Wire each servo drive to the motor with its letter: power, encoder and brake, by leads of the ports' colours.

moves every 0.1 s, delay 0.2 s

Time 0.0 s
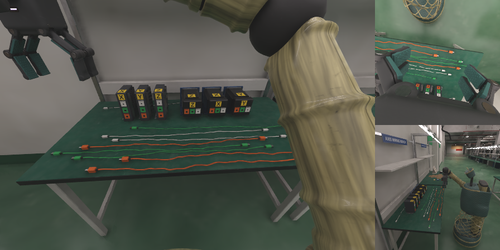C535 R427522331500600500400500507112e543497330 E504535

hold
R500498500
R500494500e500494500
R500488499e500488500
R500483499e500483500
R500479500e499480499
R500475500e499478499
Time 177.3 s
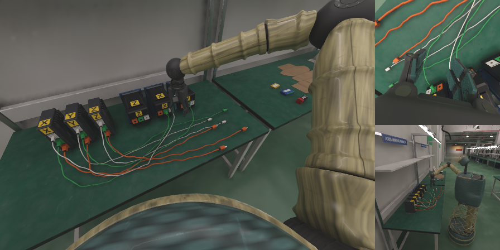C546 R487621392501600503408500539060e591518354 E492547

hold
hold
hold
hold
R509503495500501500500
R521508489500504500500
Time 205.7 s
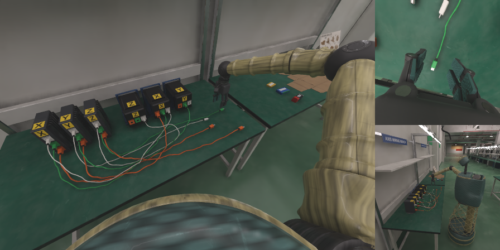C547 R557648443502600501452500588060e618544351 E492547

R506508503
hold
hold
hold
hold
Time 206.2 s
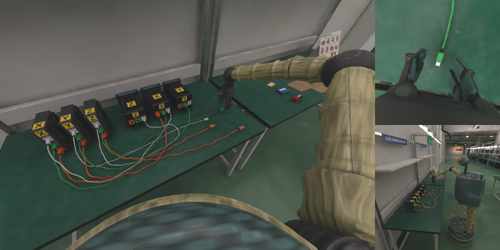C547 R564655446502600501456500590060e619547351 E492547

hold
hold
R499499499
R498499499
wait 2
R500499500
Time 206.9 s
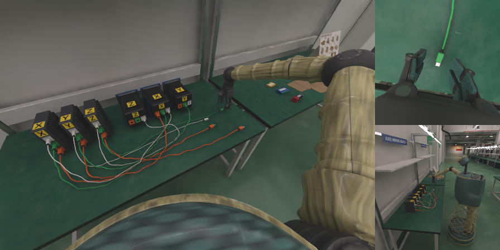C547 R563654446502600501455500590060e619547351 E492547

hold
R496502499500500500470
R489506498
R485510497499499499500
R487514497
R491516497500499500500e496511505
R494516498
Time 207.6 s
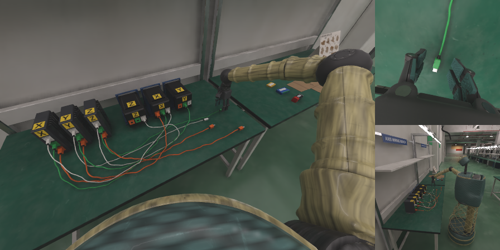C547 R558659445503600500455501589060e615548354 E492547

R497514498
R498508499
R499504499
hold
hold
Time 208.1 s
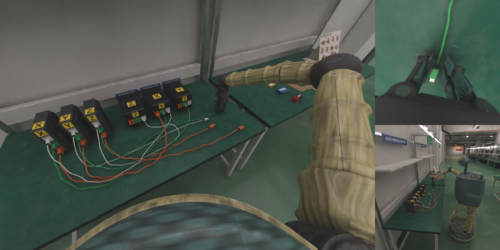C546 R557664444503600501454500589030e614551355 E492547

R500503500500500500470
hold
hold
hold
hold
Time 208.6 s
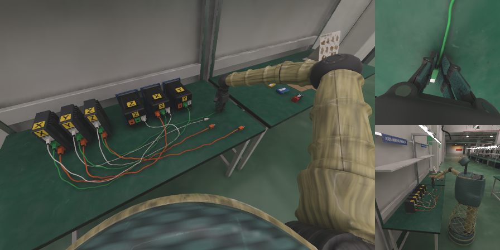C546 R557664444502600501454500589015e615551355 E492547

hold
R496491498
R491479495500499500500
R484463492500497500500e501481495
R475455488500493500500e501479494
R465458483500487500500e495478497
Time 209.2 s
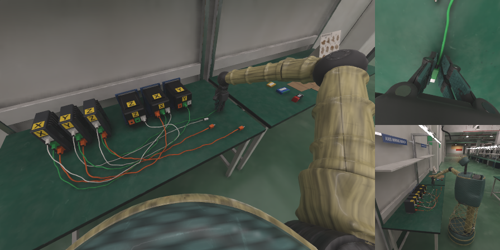C547 R553656442502600501452500588014e615546353 E492547

R455469478499482499500e489481500
R448482475499479499500e483487505
R446493474499478500500e480492508
R444498473499478501500e478496510
R444500472500478501500e477497510
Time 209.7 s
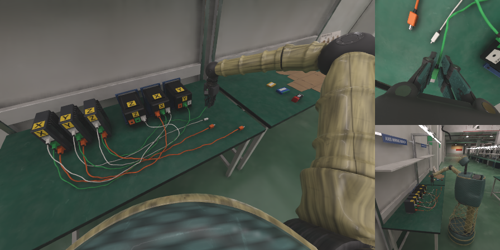C546 R528642430503600502426501567014e608536354 E492547

R444500472500478500500e473497511
R444500473500478500500e471497511
R444500473500478500500e470499511
R444500473499478501500e468500511
R445500473499478501500e465500511
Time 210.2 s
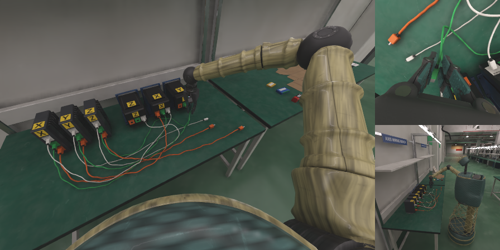C546 R497642415502600503405501530014e593535360 E492547

R444500472500478500500e464501510
R444500472500478500500e462502509
R444499473500478500500e462502508
R445499473500478501500e460504508
R445500473500479501500e458506507
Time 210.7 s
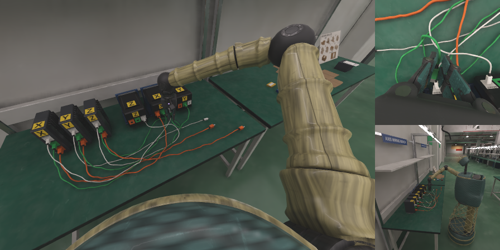C547 R466641400501600503401501487014e571535366 E492547

R444501473500480500500e456506505
R445501474500482500500e455506503
R450502479500488501500e458507502
R458505487500495501500e463508501
R471511500500498501500e472511501
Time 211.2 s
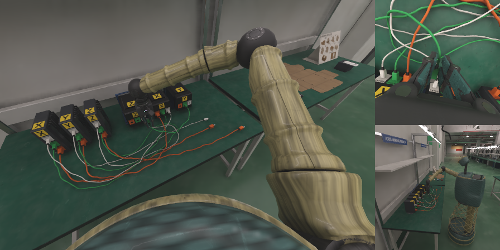C546 R437642386500600503411501455014e547538368 E492547

R482516511e481515502
R490518514e488516503
R494517510e492515503
R496510507e495507501
R498503505e497502500
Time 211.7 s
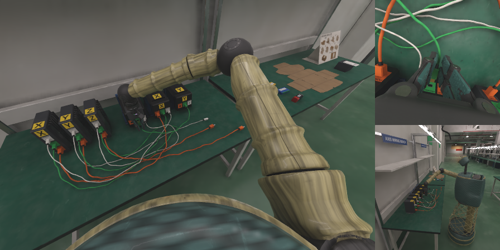C547 R426650389499600502412500453014e536546369 E492547

R498499505e498501500
R498499504e498501500
R499500502e499501500
Re500500500
hold
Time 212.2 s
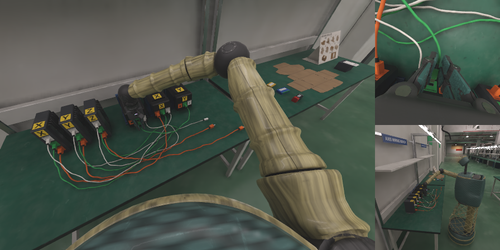C547 R425651392499600503412500453014e535547369 E492547

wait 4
R500500500
hold
hold
hold
R499500501
R498500503
R497500504
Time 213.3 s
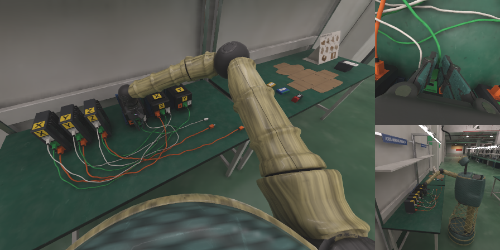C546 R425651392499600503412500453014e535547369 E492547

R497499505
R497499505
R497500505
R497500505
R497500505
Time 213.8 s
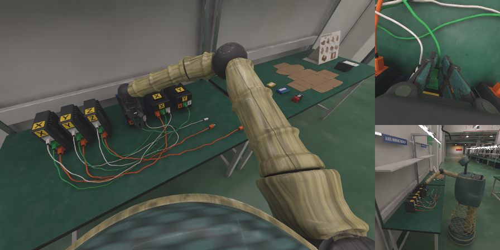C546 R424651395499600503412500453014e533548369 E492547

R497500506
R497500506e498505501
R497500508e498506501
R496500509
R496500509
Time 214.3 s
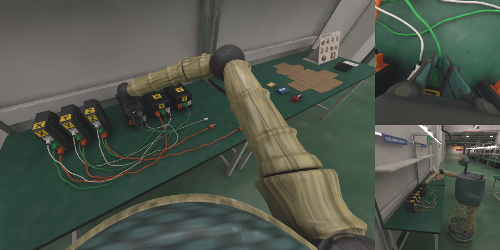C546 R422651397500600502412501453014e532549370 E492547

R495500510
R494501512
R499502501500500500500
R499501501502500501500
hold
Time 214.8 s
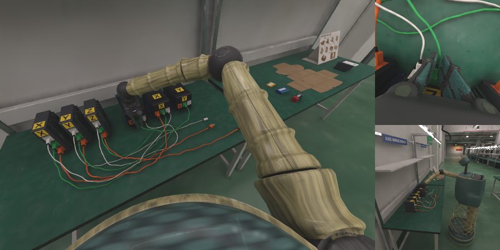C546 R422651397500600501412501453014e531550370 E492547

hold
hold
hold
R500500501501501501500
R500500500
hold
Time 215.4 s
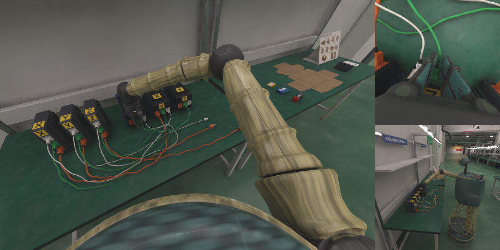C546 R422651397500600502412501453014e531549369 E492547

hold
R500500499500500500510
hold
hold
hold
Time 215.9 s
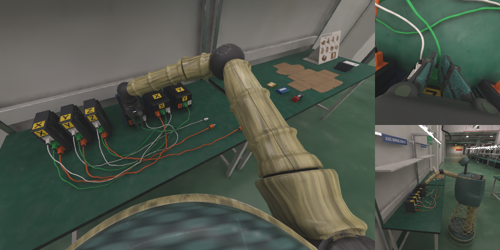C547 R422651397499600502412501453025e532548369 E492547

hold
R500499501
hold
R500500500
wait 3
R503491493
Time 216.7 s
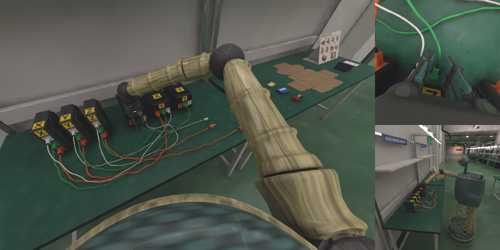C547 R423651397499600502412501453025e532548369 E492547

R508481487500500500535e513484498
R518474486500501500500e523480498
R529474488500503500500e531478498
R541479497500510500500e540478497
R551487505499518500500e546483497
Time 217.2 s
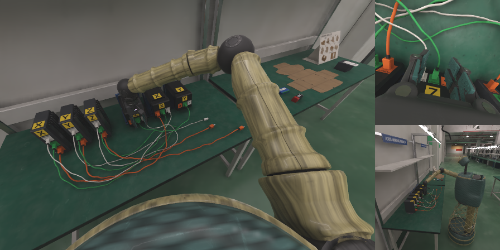C546 R430641391499600503411501455060e541540368 E492547

R557494513499525500500e548487496
R559498518500528500500e547488494
R559500518499529500500e545491493
R558499518499530499500e543492492
R558500519500529499500e542493491
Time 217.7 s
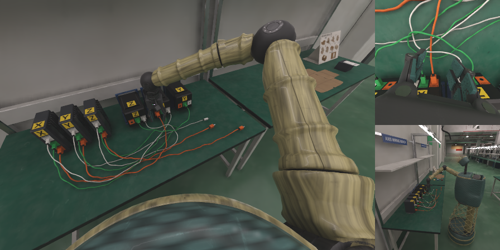C547 R461638398500600503400500499060e567532365 E492547

R558500519500529500500e541493489
R558500518500529500500e540494488
R558500518500529499500e538496487
R557501519500529499500e536497487
R557505518500529500500e534499487
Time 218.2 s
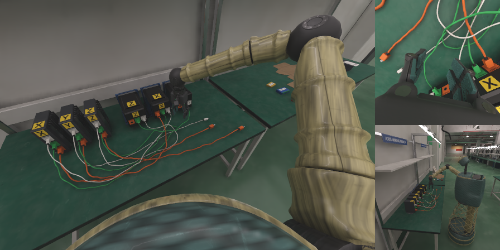C546 R493638409501600503415500553060e590529359 E492547

R556512518500529500500e530502489
R553519517500528499500e526507491
R546526515500524499500e520512495
R537529512500518500500e515514498
R526524508500510500500e509511500
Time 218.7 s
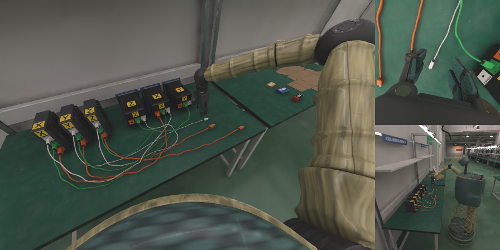C547 R523646418502600501454500589060e606532353 E492547

R516517504e506508500
R506508502501501499500e502503500
hold
hold
hold
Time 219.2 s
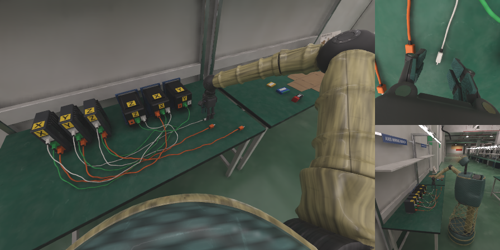C547 R531654421503600501463500593060e609536353 E492547

hold
R493504498499499500467
R487509497
R486514497
R489516497e492509507
R493516497
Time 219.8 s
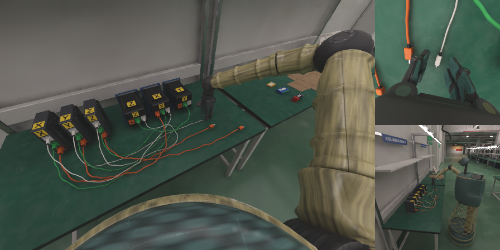C547 R527657420503600500462501593026e605537356 E492547

R496515499
R497511499
R498506499
R500503499500500500473
R500503499
